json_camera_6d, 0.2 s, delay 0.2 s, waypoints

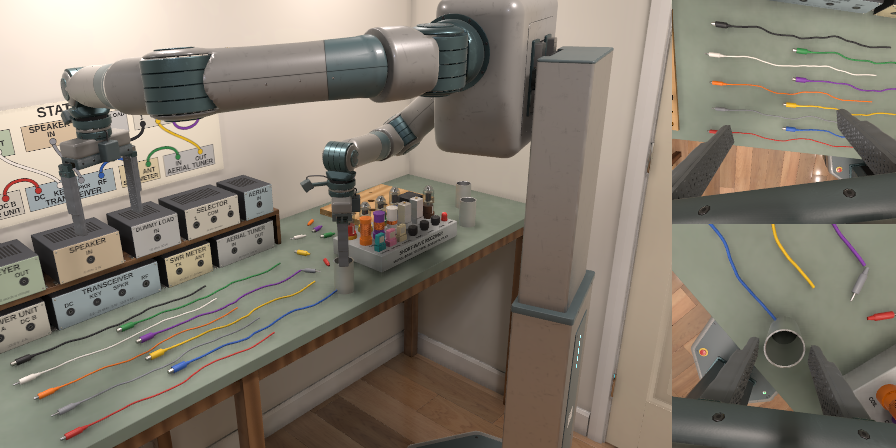R 20 80 1567, 4 93 38, 1 -38 93, 61. L -452 -14 1240, 4 93 37, 51 -34 79, 128. Base. Camera 1577, -3 -93 -37
{"right": {"position": [0.020, 0.080, 1.567], "rotation": [-0.999, 0.028, 0.026, 0.013, -0.376, 0.926], "gripper": 0.061}, "left": {"position": [-0.452, -0.014, 1.240], "rotation": [-0.859, -0.163, 0.485, 0.511, -0.338, 0.791], "gripper": 0.128}, "base": [0.000, 0.000, 0.000]}

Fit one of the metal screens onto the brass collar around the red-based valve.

{"right": {"position": [0.019, 0.105, 1.578], "rotation": [-0.999, 0.026, 0.025, 0.014, -0.376, 0.926], "gripper": 0.061}, "left": {"position": [-0.452, -0.014, 1.241], "rotation": [-0.859, -0.164, 0.485, 0.511, -0.337, 0.791], "gripper": 0.128}, "base": [0.000, 0.000, 0.000]}
